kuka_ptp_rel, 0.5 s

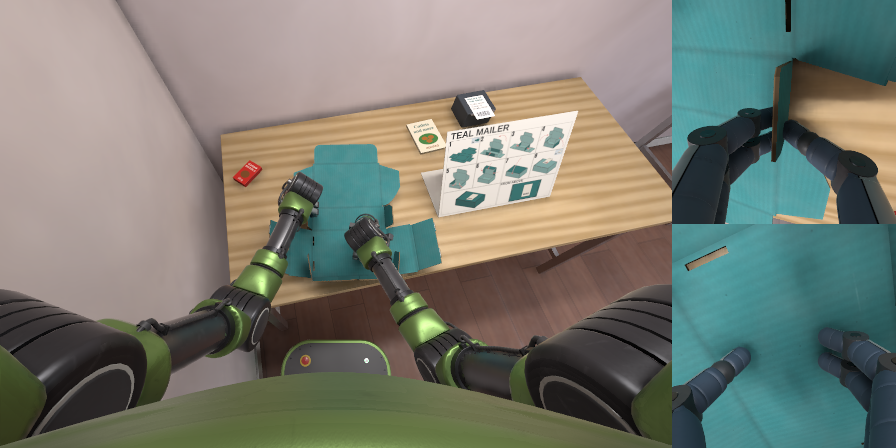R joints -25 -1 80 -30 -50 -129, 476 -84 803, -1 1 -100, -97 22 2, 56, tips 0 -37 145, 12 36 147, -12 36 146. L joints -18 12 73 -29 -80 -65, 574 90 852, 25 -26 -93, 7 97 -25, 0, tips 0 6 145, 12 -9 147, -12 -8 146. Torso joints 762. Base. Head 0 64. Camera 95 0 1747, 44 0 -90, 0 -100 0

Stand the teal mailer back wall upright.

R: PTP_REL {A1 0.08, A2 1.01, A3 -3.80, A4 -1.31, A5 2.38, A6 1.32}
R: GRIP(62.4)
R: SET_thumb({thumb_x 0.0, thumb_y -2.9, thumb_z 0.5})
R: SET_index({index_x 0.0, index_y 1.0, index_z 0.8})
R: SET_middle({middle_x 0.0, middle_y 1.4, middle_z 0.2})
L: PTP_REL {A1 -3.53, A2 -10.01, A3 9.91, A4 -4.33, A5 5.04, A6 7.77}
L: SET_thumb({thumb_x 0.0, thumb_y 1.0, thumb_z 0.5})
L: SET_index({index_x 0.0, index_y 0.3, index_z -0.9})
